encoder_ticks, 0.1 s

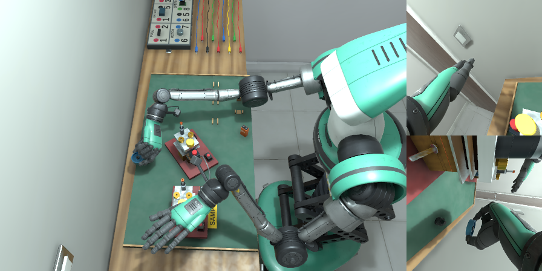R joints 75 -2 -20 39 69 -71 -125, 727 26 96, 68 37 -63, -47 88 0, 24, tips 15 20 124, 15 72 125, 6 45 63, -10 43 56, -22 42 51. L joints 44 19 -13 116 -22 -99 37, 585 317 180, 36 30 -88, -67 -57 -47, 29, tips 55 -104 74, 26 -143 97, 4 -153 102, -18 -145 97, -40 -122 85. Torso joints 217. Base. Camera 485 662 1157, 2 -57 -82, -100 -3 0
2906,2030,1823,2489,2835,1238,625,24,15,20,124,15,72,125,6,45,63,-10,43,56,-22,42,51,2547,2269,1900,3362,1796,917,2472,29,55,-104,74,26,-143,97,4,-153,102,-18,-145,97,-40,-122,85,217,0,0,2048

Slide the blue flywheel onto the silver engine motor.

2869,2062,1791,2609,2771,1212,827,8,17,44,118,18,50,119,6,45,63,-10,44,55,-21,41,51,2547,2270,1901,3364,1796,916,2472,29,55,-104,74,26,-143,97,4,-153,102,-18,-145,97,-40,-122,85,217,0,0,2048
